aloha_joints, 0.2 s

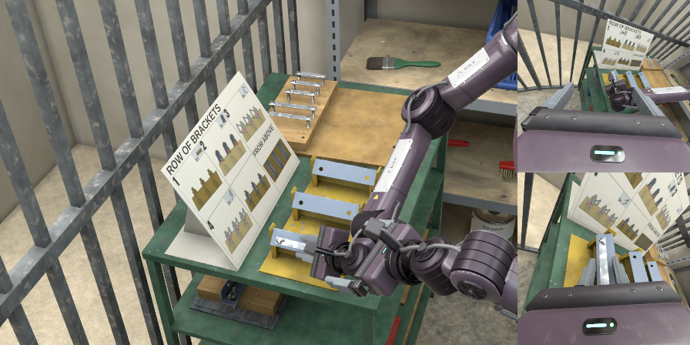R joints 50 -6 -98 57 -6 -100 -105, 549 10 73, 68 -59 -43, -15 -69 71, 30. L joints -34 46 54 137 -68 8 -93, 409 284 339, 66 -55 -51, -46 -83 31, 110. Torso joints 862. Base. Camera 305 1174 1238, 21 -75 -62, -98 -20 -9
[-0.594, 0.804, 0.949, 2.397, -1.195, 0.137, -1.623, 1.00, 0.872, -0.100, -1.710, 0.994, -0.100, -1.737, -1.837, 0.27, 0.862, 0.000, 0.000, 0.000]

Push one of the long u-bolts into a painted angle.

[-0.594, 0.804, 0.950, 2.397, -1.195, 0.137, -1.624, 1.00, 0.885, -0.120, -1.685, 0.998, -0.114, -1.761, -1.852, 0.27, 0.862, 0.000, 0.000, 0.000]
